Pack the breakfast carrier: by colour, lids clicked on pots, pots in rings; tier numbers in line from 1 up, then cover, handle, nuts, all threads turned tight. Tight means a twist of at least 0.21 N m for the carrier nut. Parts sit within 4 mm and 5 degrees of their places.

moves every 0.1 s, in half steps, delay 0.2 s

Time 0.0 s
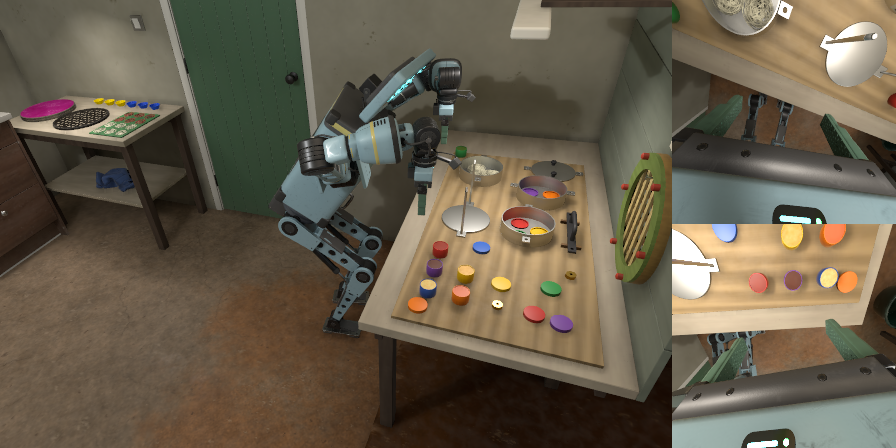C536 R551681524500600500479500402110e476641531 L588681632499600500479500402110e588647707

hold
R500496500 L500496500
R498486501e500498492 L500486500e507506494
R498474501e501490487 L498474501e510502491
R500464500e499478490 L498464501e506490492
R500454500e500470494 L500454500e501482489
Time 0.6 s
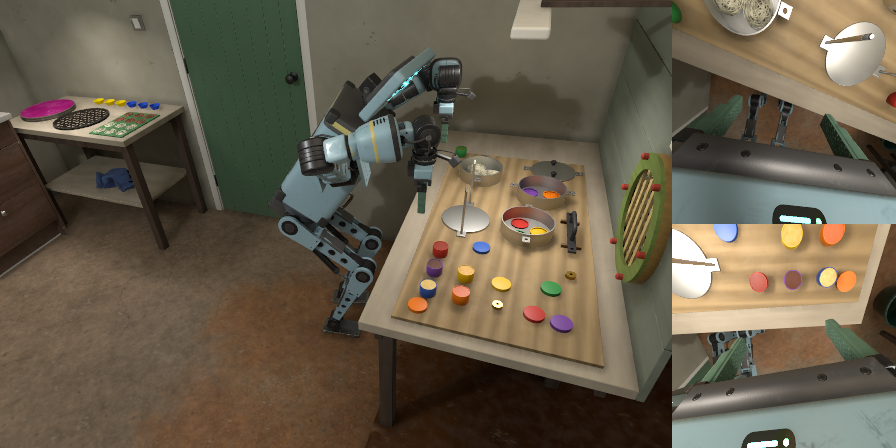C536 R551677524500600500479500402110e476640530 L587678632499600499479499402110e589647706

R500448500499500498500e501464498 L500448500499500498500e499476488
R500454500e499464498 L500454500e498472492
R500456500e502462499 L500456500e497470495
R500460500e502464499 L500460500e497470495
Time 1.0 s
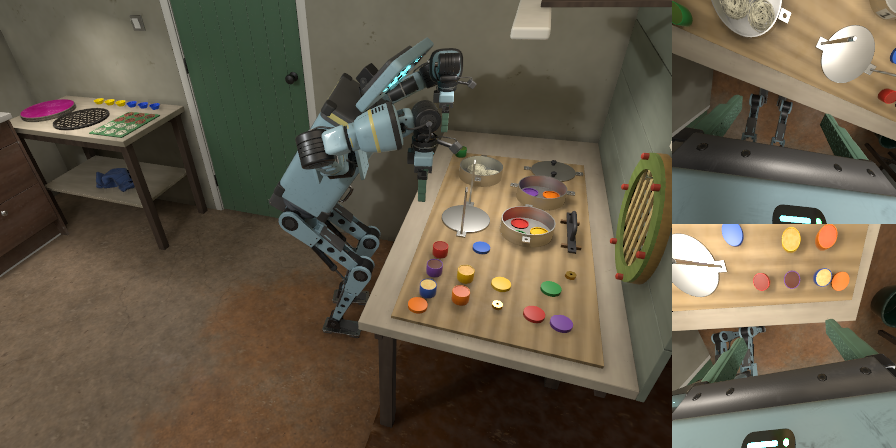C536 R551667524501600500478500402110e476633529 L587667632500600499479499402110e589642704

R500460500e502464499 L500462500e497470495
R500462500e501464498 L500462500e497470497
R500458500e500460500 L500456500e495466497
R500460500e500460500 L500460500e495466497
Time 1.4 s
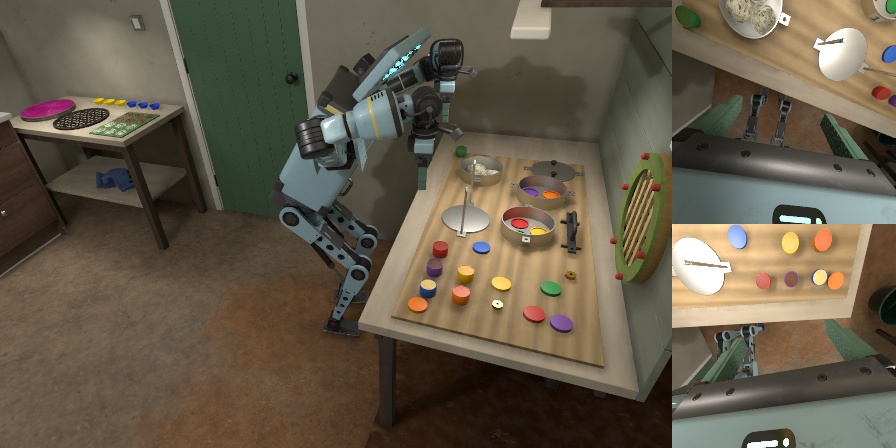C536 R551658524501600500478500402110e476624529 L587658632500600499479499402110e589635703

R500458500e500460500 L500460500e495466497
R500460500e500460500 L500460500e495466497
R500460500e500460500 L500458500e493464498
R500460500e500460500 L500462500e493466498
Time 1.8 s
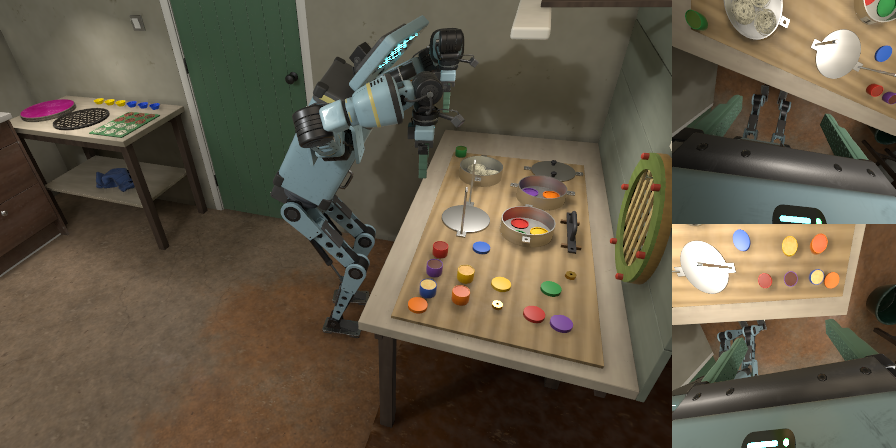C536 R551648524501600500478500402110e476616529 L587649632500600499479499402110e587627702

R500462500e500460500 L500462500e493466498
R500464500e500460500 L500466500e493468498
R502474499e499462498 L502474499e496474499
R504486499501500502500e501472496 L502488501501500502500e498484501
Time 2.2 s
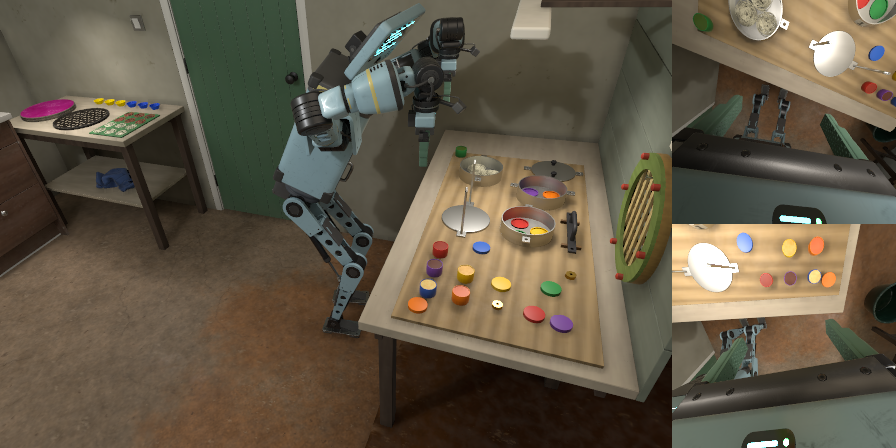C536 R551640524500600500478500402110e476607529 L587641632501600499479499402110e586620702

R504498499e503488495 L504500501e502498499
hold
hold
R498496501
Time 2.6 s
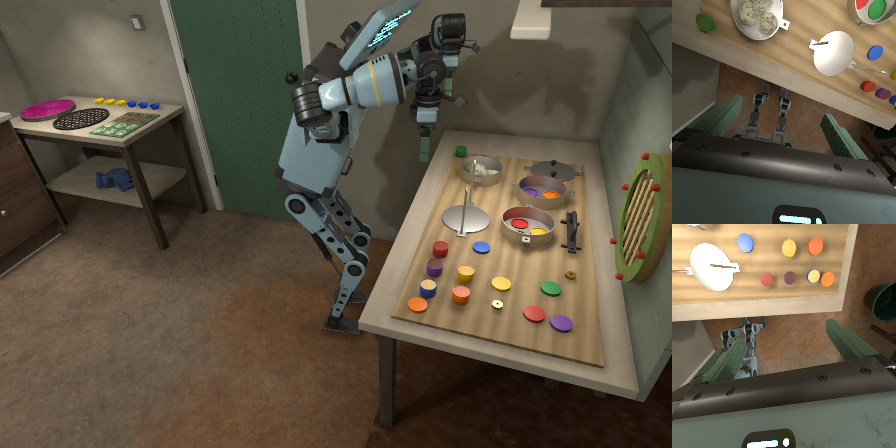C536 R552639524499600500478500402110e477603528 L588640632499600500479499402110e586619702

hold
hold
B500496497
B501491492
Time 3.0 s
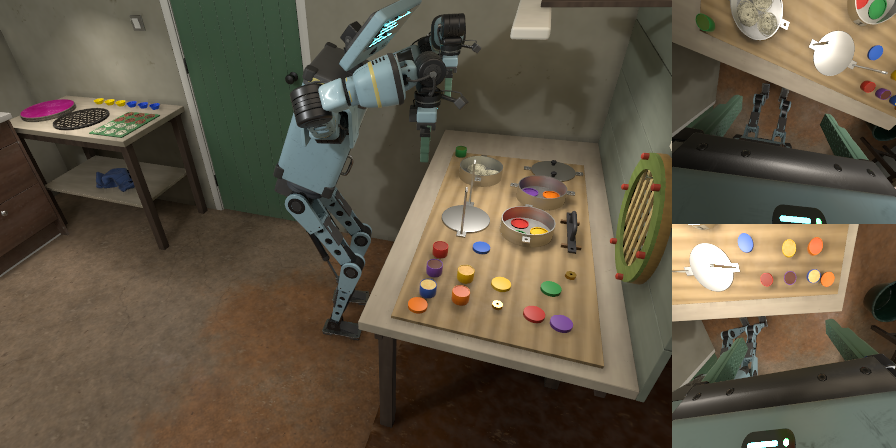C536 R551639524500600500478500402110e477603529 L588639632500600499479499402110e586619702

B501485486
B501480482
B501475478
B501472475
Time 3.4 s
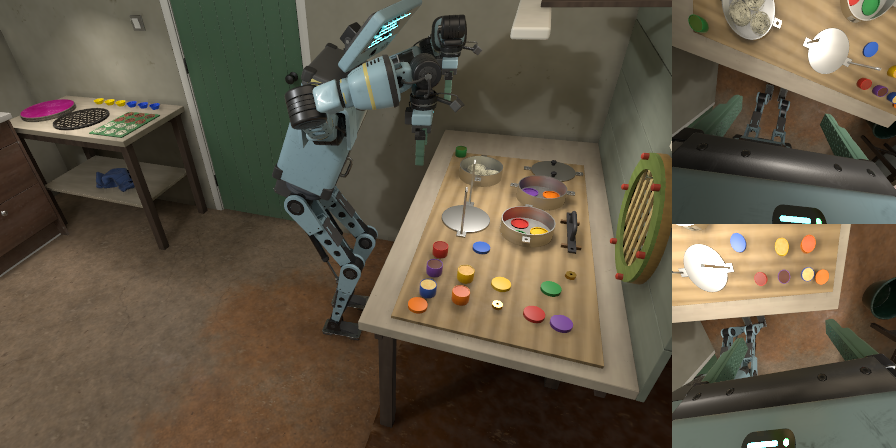C536 R545639516500600500475500403110e471603523 L586639623500600499475499403110e586619692

B501469472
B501466469
B501465468
B501464468
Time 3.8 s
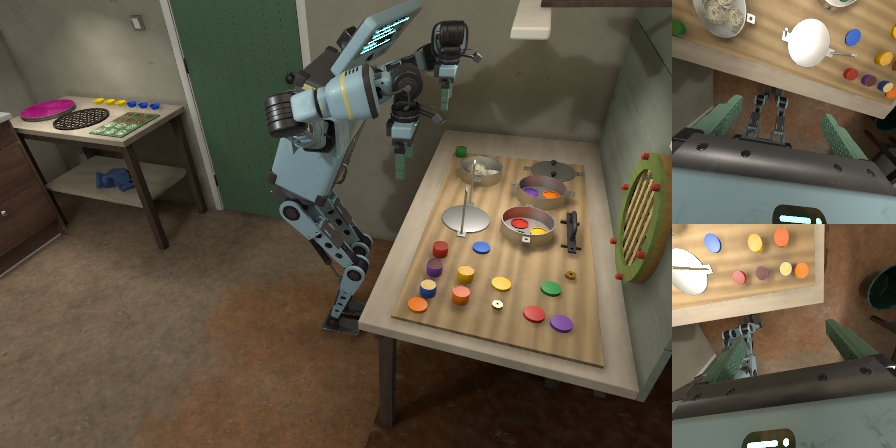C536 R530638498500600500467500406110e456603511 L579639601499600499467499406110e586619670

B501464468
B501466469
B501468470
B501471473
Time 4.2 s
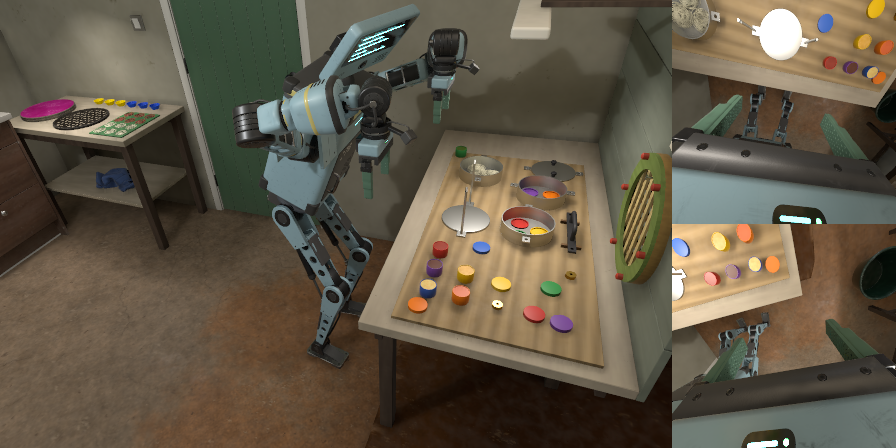C536 R511639479500600500458500409110e438603500 L570639576500600500458499409110e583619645

B501474477
B501479481
B501484485
B500489490
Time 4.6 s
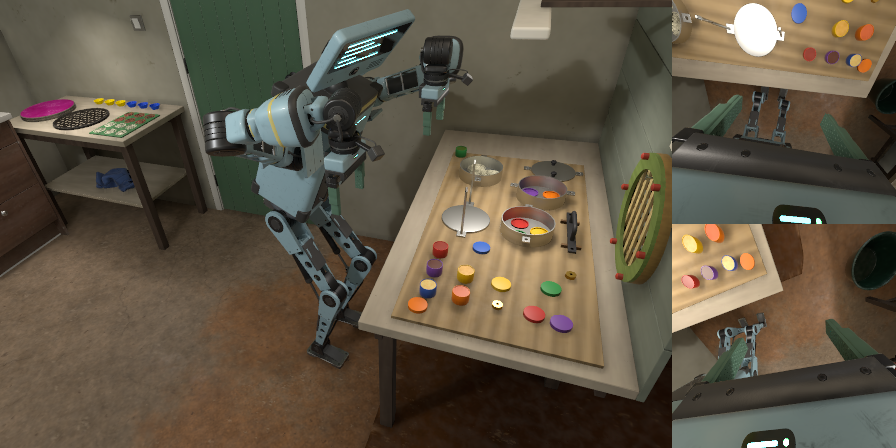C536 R495639466500600500451500413110e425603492 L561639559500600500452500413110e579619626

B500494495
B501497497
B502495494
B504489489
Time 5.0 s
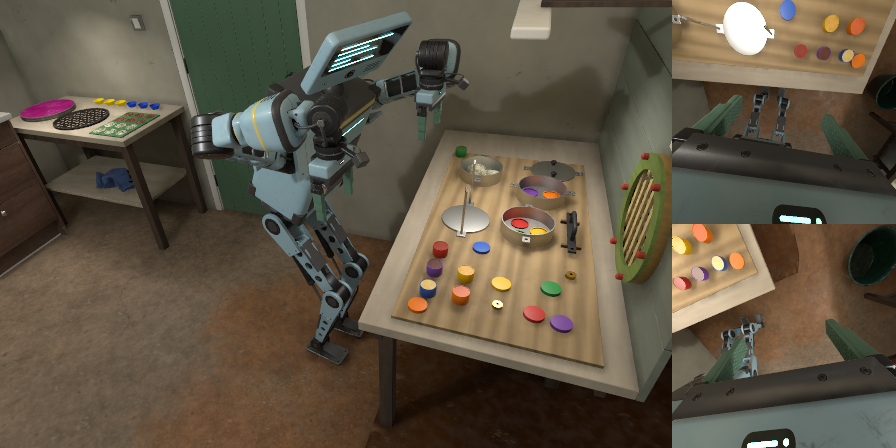C536 R490638462500600500449500414110e420603490 L558639554500600500450499414110e578619621

B507482483
B509476477
B511472472
B512469469
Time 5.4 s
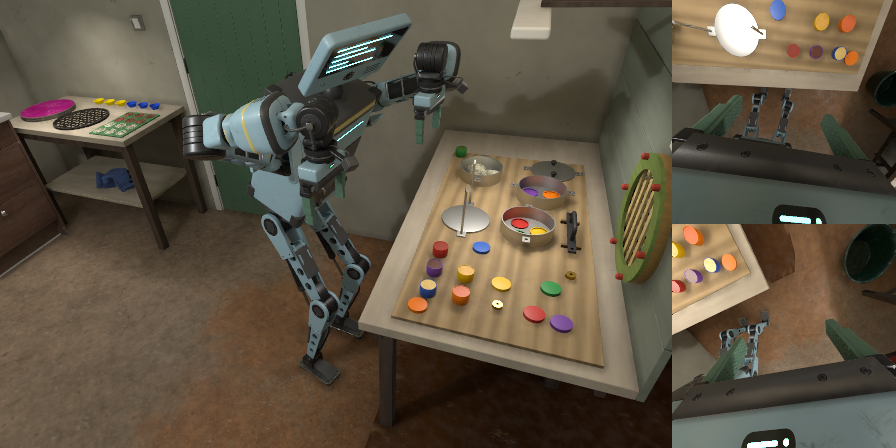C536 R482638454500600500445500416110e413603485 L554639543499600499446499416110e577619608

B512467467
B512465465
B513464464
B513465465
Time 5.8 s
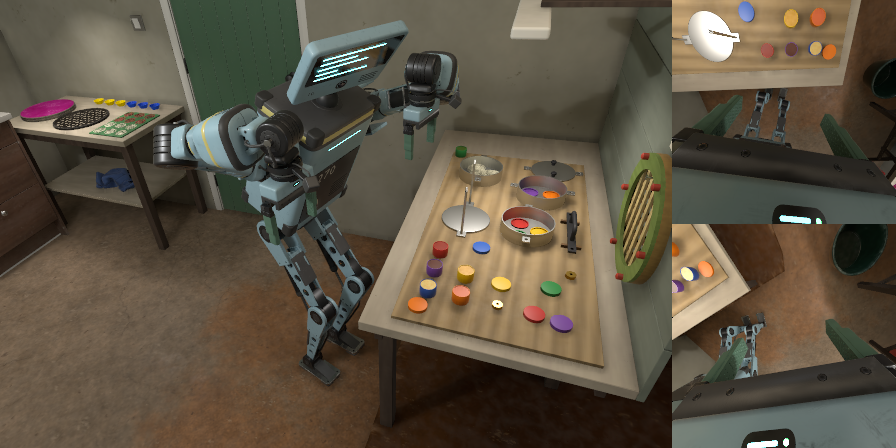C536 R463638439500600500437500422110e397603476 L544639519499600500437499422110e573619582

B513466466
B512469469
B510472472
B508476476
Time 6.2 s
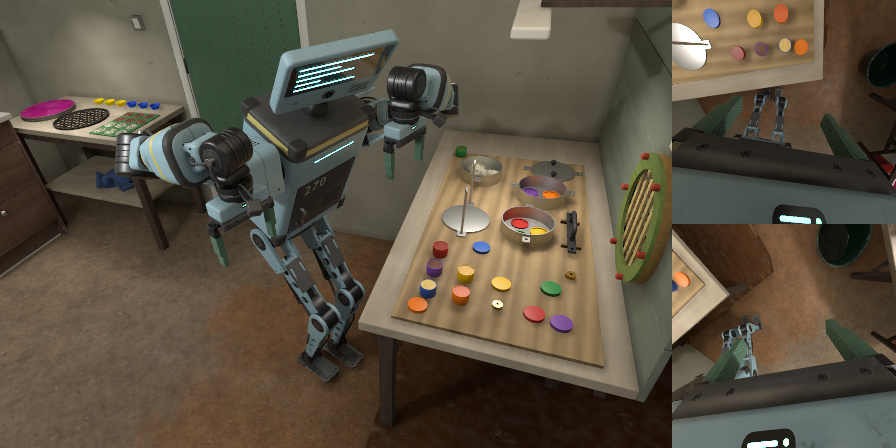C536 R441639424500600500429500429110e380603469 L530639496499600500430499429110e566619556

B507481481
B506487487
B503493492
B502497496
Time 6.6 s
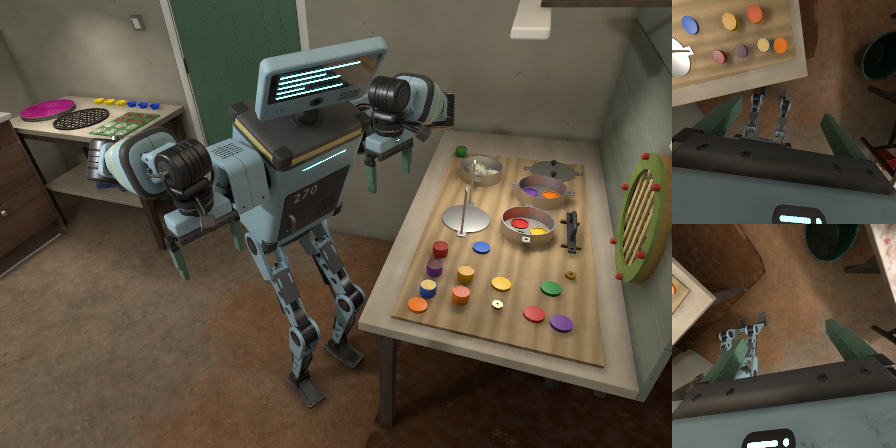C536 R428639417500600500425500434110e370603465 L521639483500600500425500433110e560619541

B504495494
B508489488
B514482480
L496502491 B519476473
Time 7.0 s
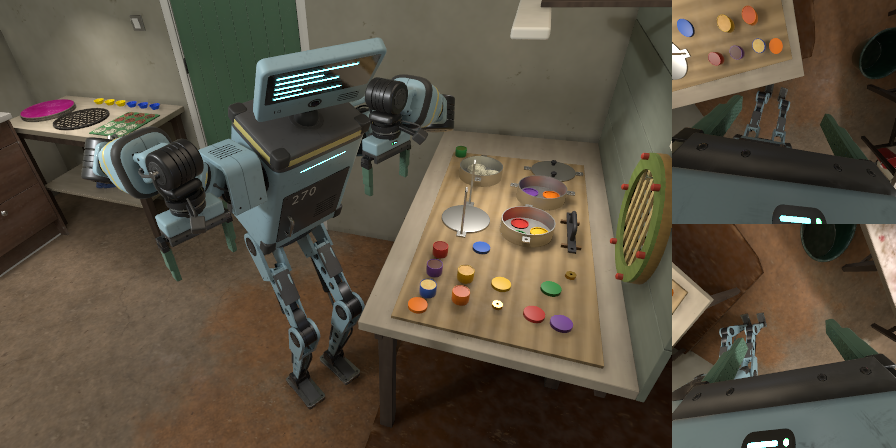C536 R424638416499600500424499435110e367603464 L519639480499600499424499435110e559619536

B522471468
B525468464
B526466461
B527465460
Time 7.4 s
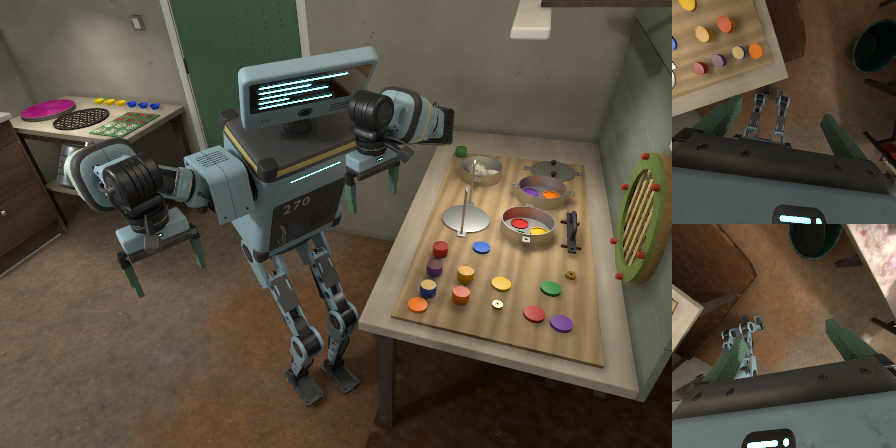C536 R407638404500600500418500443110e355603458 L507639459499600500418499442110e552619511

B526465461
B525467463
B523470466
B520474470
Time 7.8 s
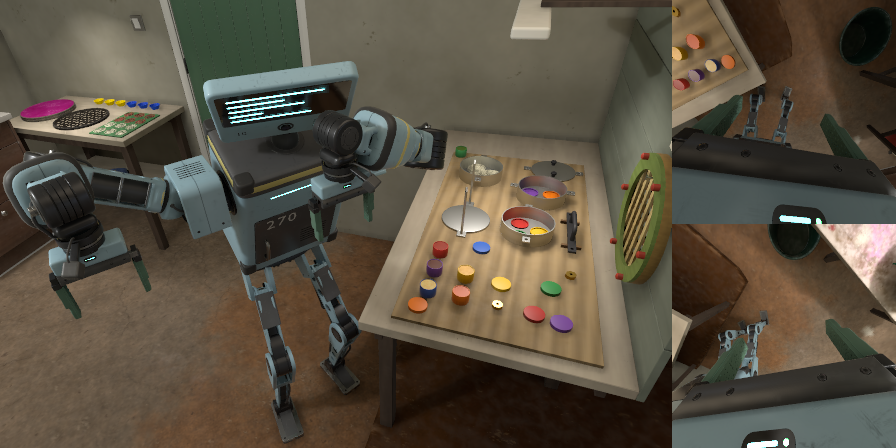C536 R383639392500600500412500453110e338603452 L489639434499600500412499453110e541619481

B516480476
B511486484
B506492491
hold
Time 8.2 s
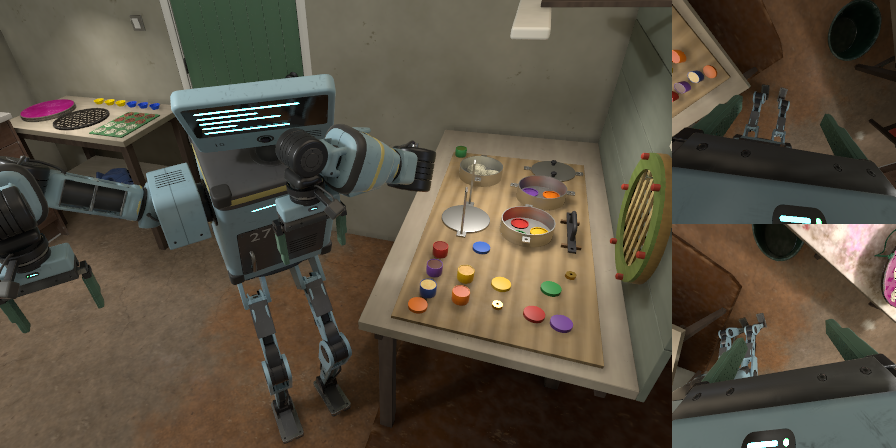C536 R367639386500600500408500460110e327603449 L476639420500600500409500459110e531619463

hold
hold
hold
hold
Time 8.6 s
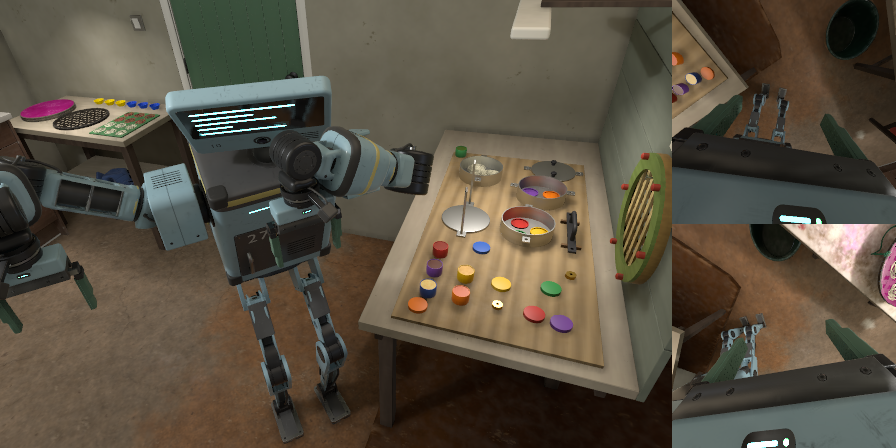C536 R367638386500600500408500460110e327603449 L476639420499600500408499460110e531619462

L509506502500498500466e512494507
L525514508500494500500e532486521
L550528516500486500500e559484536
L570540521500480500500e576478553
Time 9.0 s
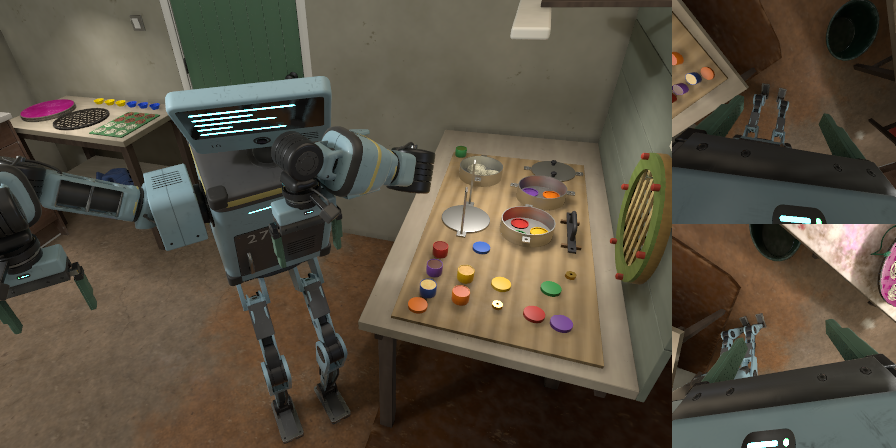C536 R366639386500600500408500460110e327603449 L478641421499600500409499458092e534617464

L583550526500478500500e583480563
L590554528500476500500e582502559
L592554530500474500500e581524555
L594556527500474500500e574532553
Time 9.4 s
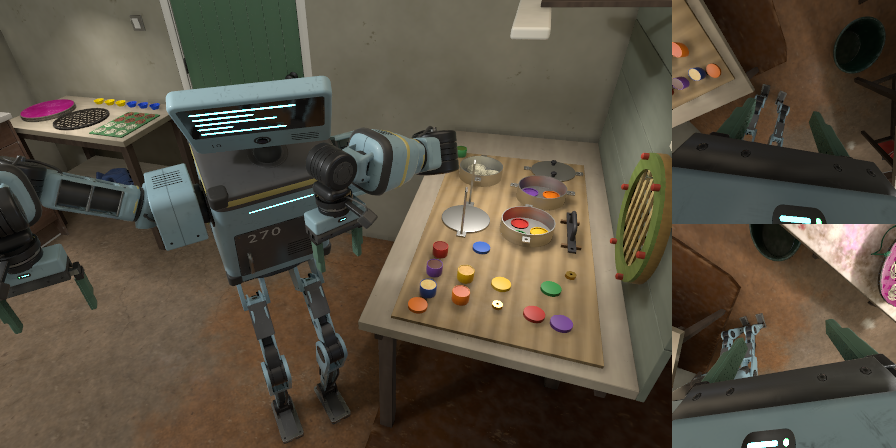C536 R367639386500600500408500460110e326603449 L495651426500600499418499443076e551615476

L592556528500474500500
L592556530502474499500
L592556528502474499500
L594556527500474500500
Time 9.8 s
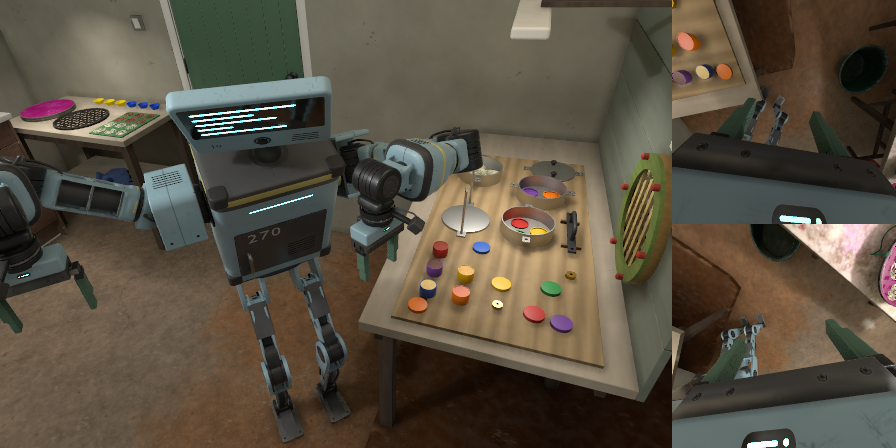C536 R367638386500600500408500460110e326603449 L516664432499600500430499428076e567623489

L594556527500474500500e546532566
L592554530499474498500
L592554530499474498500
L592558530502474499500
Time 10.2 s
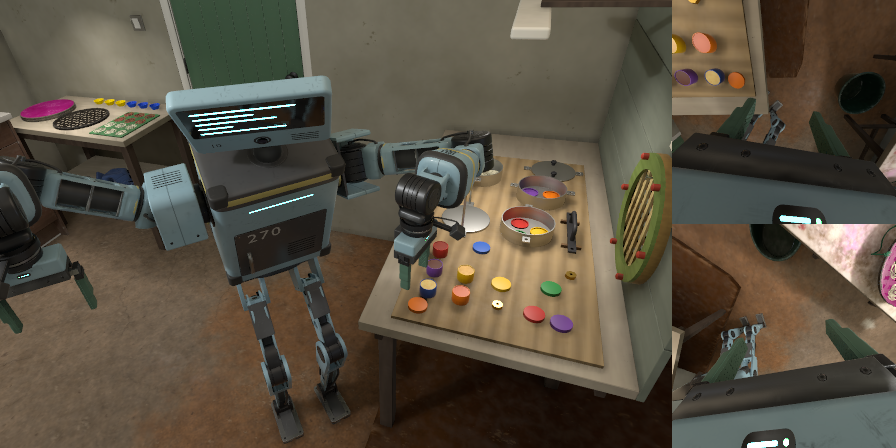C536 R367638386500600500408500460110e326603449 L536676438500600499446499416076e578630503

L592556528500474500500
L592556528500474500500
L592556530500474500500
L592556530499474498500
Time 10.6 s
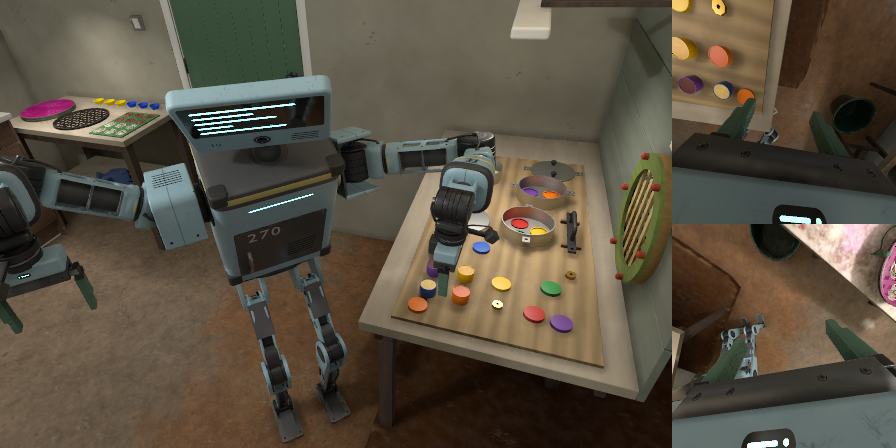C536 R367639386500600500408500460110e326603449 L556688445499600500464500407076e583639517

L594554527499474498500
L592556528500474500500
L592556530500474500500
L592556530500474500500
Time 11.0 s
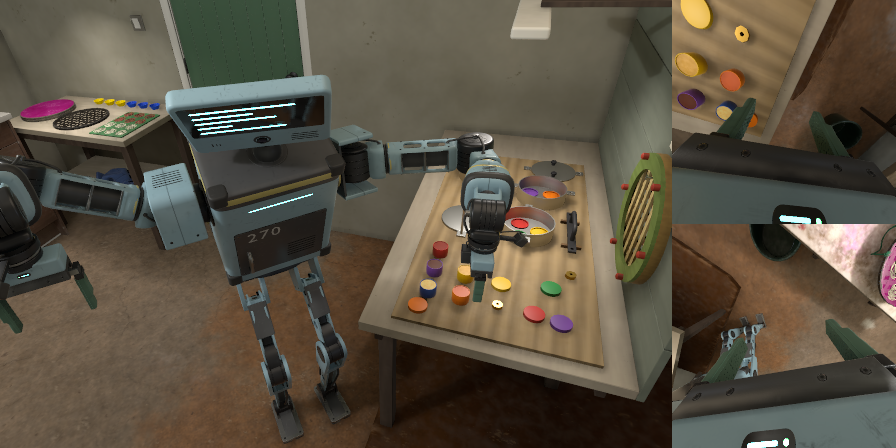C536 R367638386500600500408500460110e326603449 L577701451500600500483500401076e585645528

L592556528500474500500
L592556528499474498500
L592554528499474498500e502510506
L590554528500476500500e500508500
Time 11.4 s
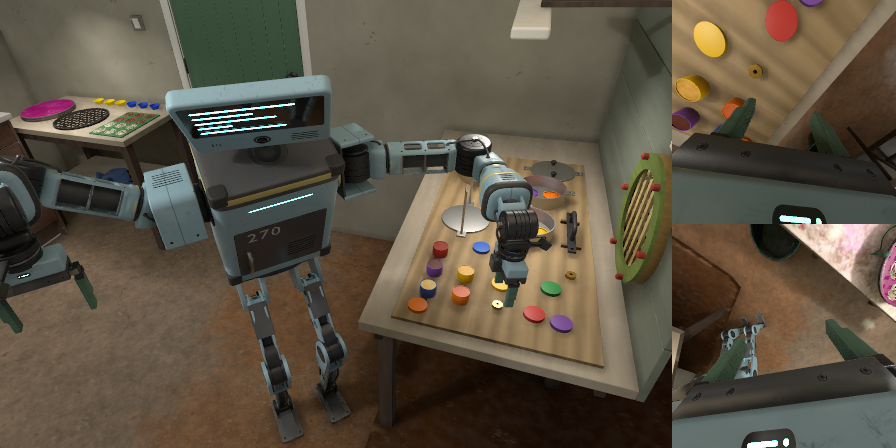C536 R367638386500600500408500460110e326603449 L597713457500600500503500400076e586649533

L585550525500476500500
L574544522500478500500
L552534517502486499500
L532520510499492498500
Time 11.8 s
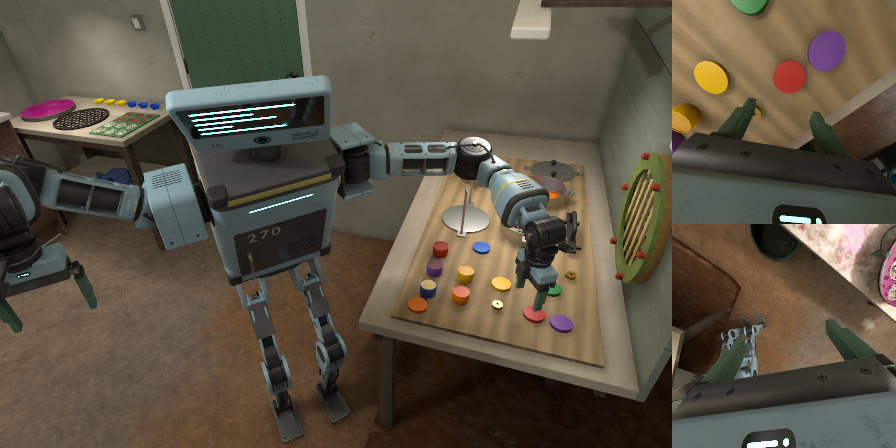C536 R367638386500600500408500460110e326603449 L614723462500600500519500402076e586651533

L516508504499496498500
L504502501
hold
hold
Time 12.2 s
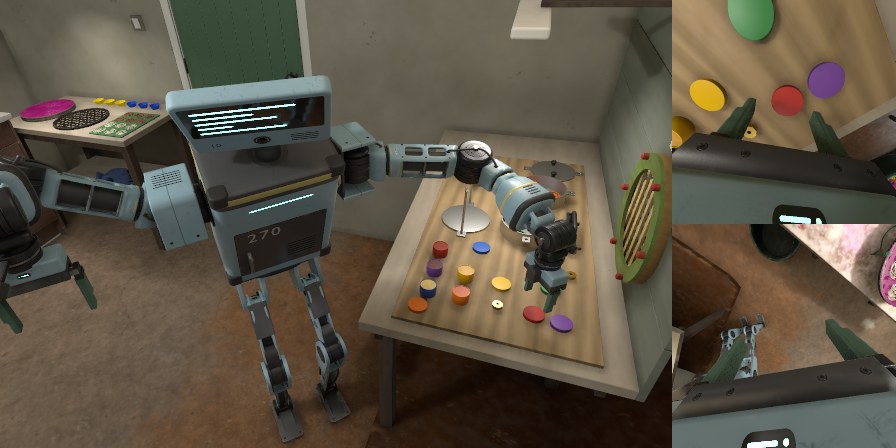C536 R367638386500600500408500460110e326603449 L620727464500600500525500403076e586653531

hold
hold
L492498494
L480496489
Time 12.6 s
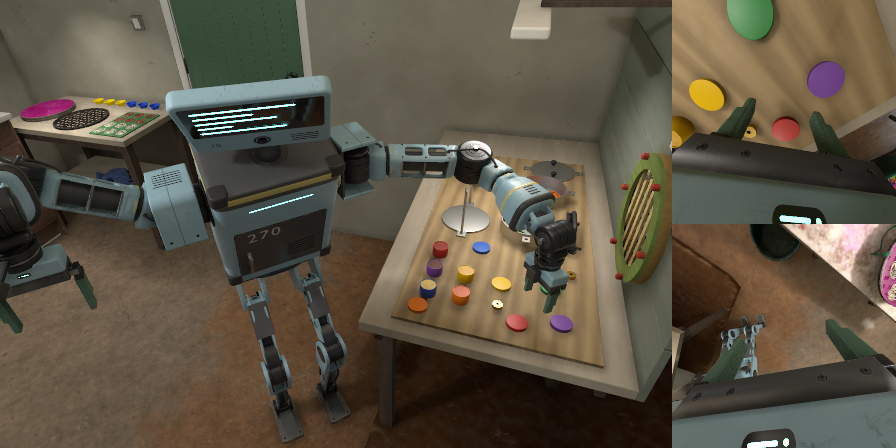C536 R367638386500600500408500460110e326603449 L620727464500600500525500403076e586653531

L465492478
L458490472
L462492475
L475494484
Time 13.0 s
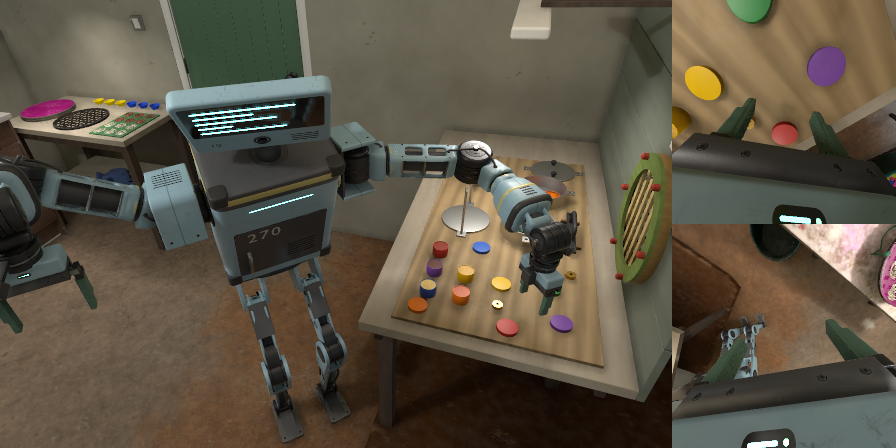C536 R367638386500600500408500460110e326603449 L614725460500600500524500403076e586653530

hold
L498500499
hold
hold
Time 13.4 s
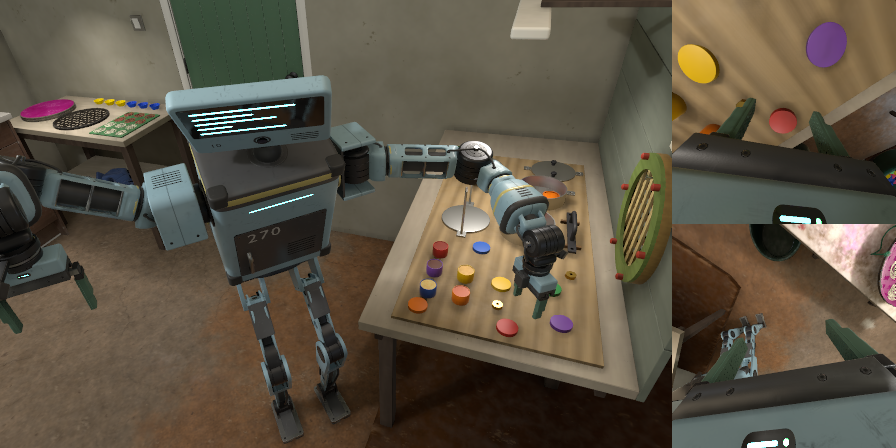C536 R367638386500600500408500460110e326603449 L610725458500600500525500403076e586652529

hold
L493500498500502500500
L486500493500506500500
L474500488500514500500
L462500483500518500500
L458500480500520500500
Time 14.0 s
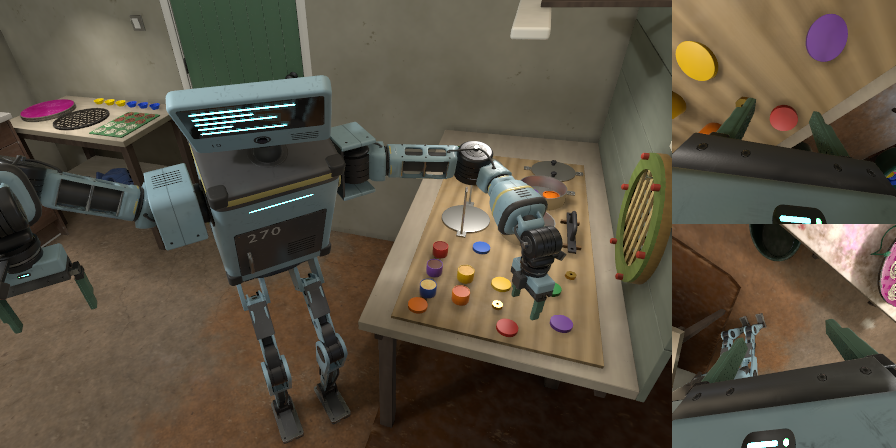C536 R367638386500600500408500460110e326603449 L607725456500600500519500402076e586653529

L460500480500520500500
L469500485501516502500e499494490
L479500491501510502500
hold
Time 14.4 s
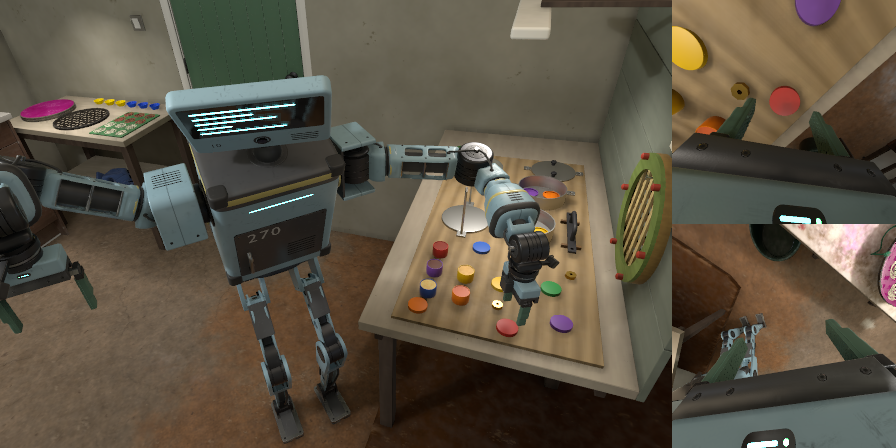C536 R367639386500600500408500460110e326603449 L599725453500600500506500400076e585653527

hold
hold
L500500500
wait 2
L500508500
L500520500
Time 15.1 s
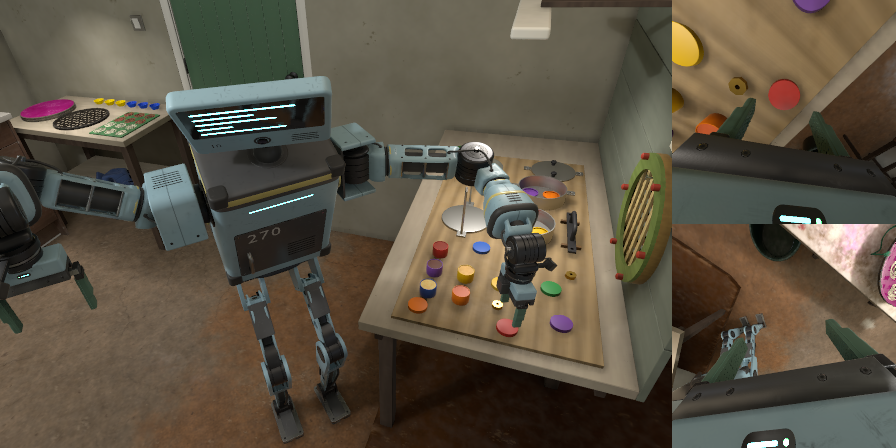C536 R367638386500600500408500460110e326603449 L597725452499600500504500400076e585652526

L500536500
L502550499
L502554499
L499546498
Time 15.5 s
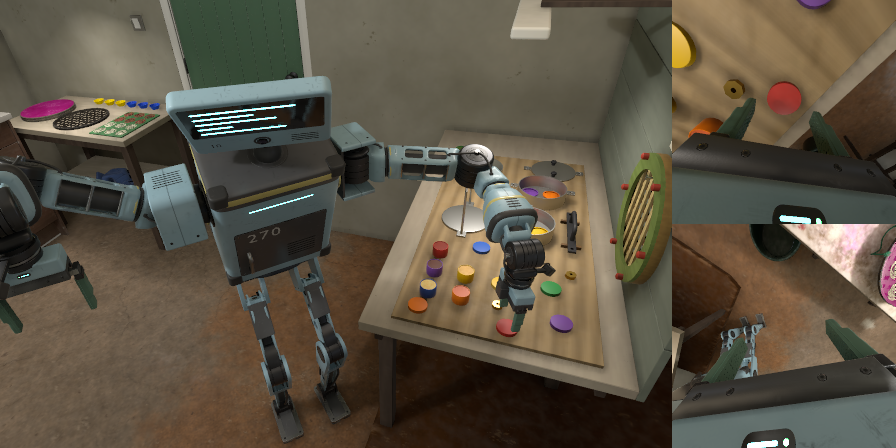C536 R367638386500600500408500460110e327603449 L598732452499600501504501400076e585654525

L500532500
L500522500
L500510500
hold
